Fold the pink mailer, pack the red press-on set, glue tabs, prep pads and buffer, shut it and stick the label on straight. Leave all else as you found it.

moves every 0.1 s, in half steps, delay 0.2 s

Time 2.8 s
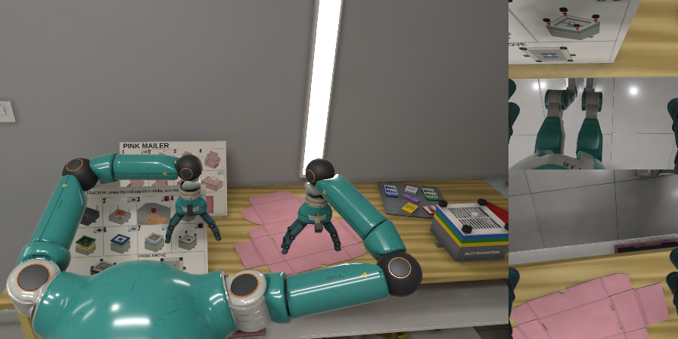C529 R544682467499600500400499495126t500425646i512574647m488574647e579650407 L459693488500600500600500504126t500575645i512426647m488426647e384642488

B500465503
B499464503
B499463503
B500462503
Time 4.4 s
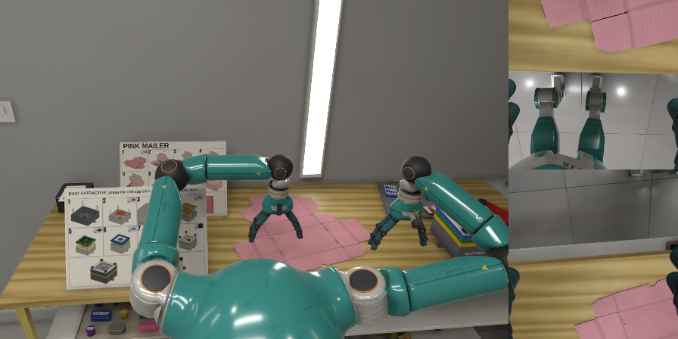C529 R609682474499600500400499492126t500425646i512574647m488574647e649650416 L524693493500600500600500507126t500575645i512426647m488426647e451642489

B499464503
B499464503
B500465503
B500467503
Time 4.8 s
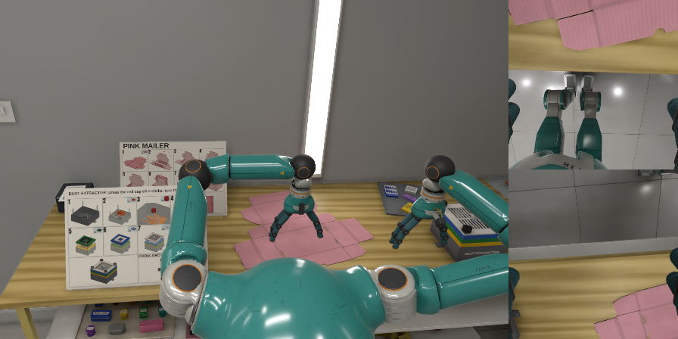C529 R623682476499600500400499491126t500425646i512574647m488574647e661650418 L538693494500600500600500508126t500575645i512426647m488426647e462642490

B500469502
B500470502
B500471502
B500473502
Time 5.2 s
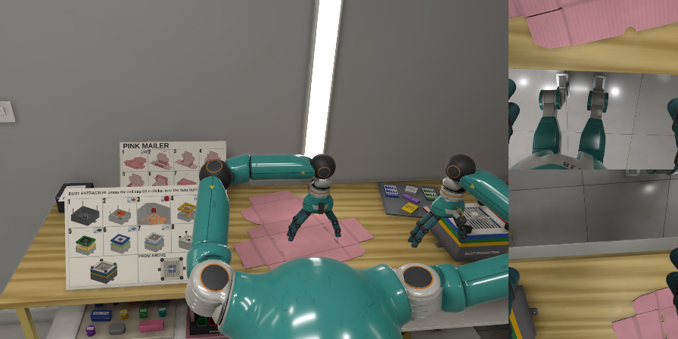C529 R637682478499600500401499490126t500425646i512574647m488574647e675650420 L551693495500600500600500509126t500575645i512426647m488426647e476642491

B500475502
B500477502
B499479502
B499480502
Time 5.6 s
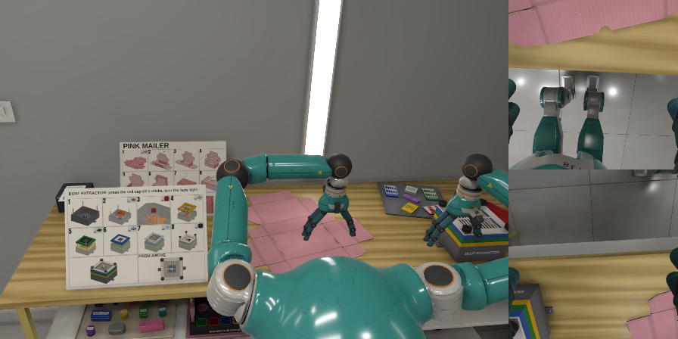C529 R650682480499600500401499489126t500425646i512574647m488574647e690650423 L564693497500600500600500510126t500575645i512426647m488426647e490642492

B500482501
B500485501
B500488501
B500490501
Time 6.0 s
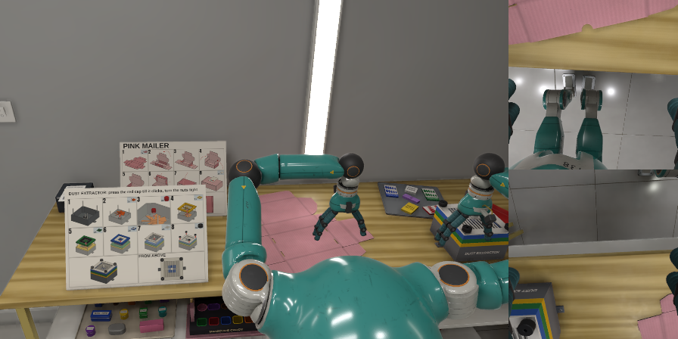C529 R657682481499600500401499489126t500425646i512574647m488574647e696650424 L571693497500600500599500510126t500575645i512426647m488426647e496642492

B500492501
B500494501
B500496500
hold
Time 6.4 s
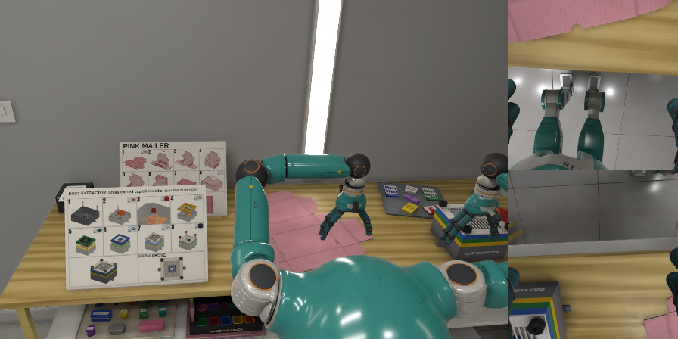C529 R661682482499600500401499489126t500425646i512574647m488574647e700650425 L575693498500600500599500510126t500575645i512426647m488426647e500641492

hold
hold
hold
hold
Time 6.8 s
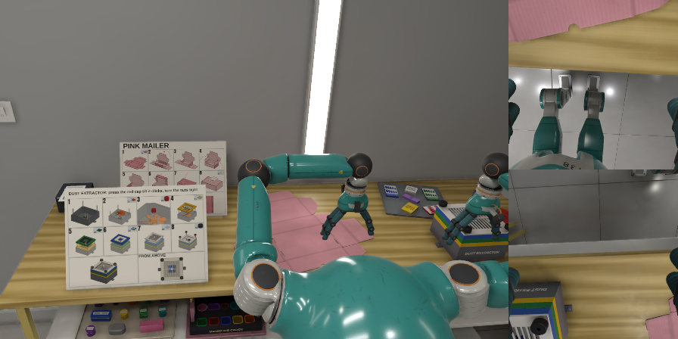C529 R662682482499600500401499489126t500425646i512574647m488574647e701650425 L576693498500600500599500510126t500575645i512426647m488426647e501642492

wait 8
L501502496499498499500
L503502489493496496500
L505504480489494494500e492502500
L508504474484490490500e490498499
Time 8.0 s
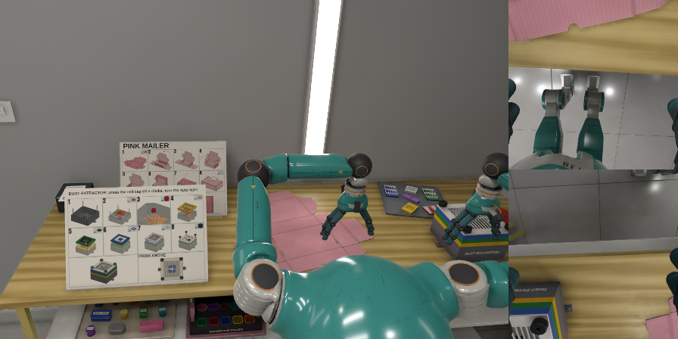C529 R662682482499600500401499488126t500425646i512574647m488574647e701650425 L576693497501600500599500511126t500575645i512426647m488426647e501642492

L511502466480488489500e484500499
L512502459476484488500e483504500
L515500453472480486500e480506500
L516494446466476483500e477508500
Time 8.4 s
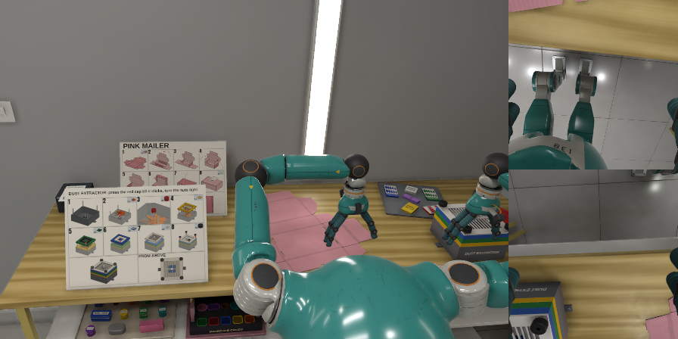C529 R662682482499600500401499488126t500425646i512574647m488574647e701650425 L579694490509599486598494520126t500575645i512426647m488426647e498642492

L518488442460472484500e475510500
L520482439456468485500e473508499
L522472440450464485500e469508498
L523464442445460488500e469510498
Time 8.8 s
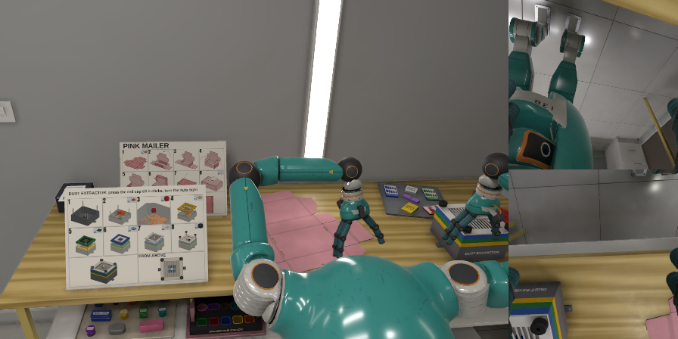C529 R662682482499600500401499489126t500425646i512574647m488574647e701650425 L583692478524590464591492540126t500575645i512426647m488426647e493644492

L523454447440456489500e467510496
L526446456435452492500e465514496
L526440467429450495500e463514495
L527434481425448500500e462514493
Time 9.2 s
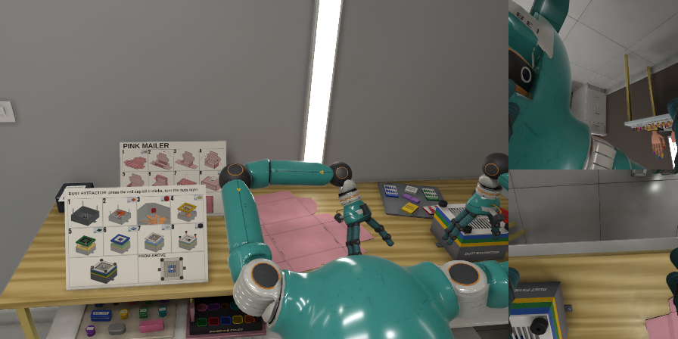C529 R662682482499600500401499488126t500425646i512574647m488574647e701650425 L588683465546567442573508567126t500575645i512426647m488426647e485645491

L525432497419444502500e460516492
L524436515415442507500e457512489
L522444535411442511500e460514489
L522452552410440512500e464510488
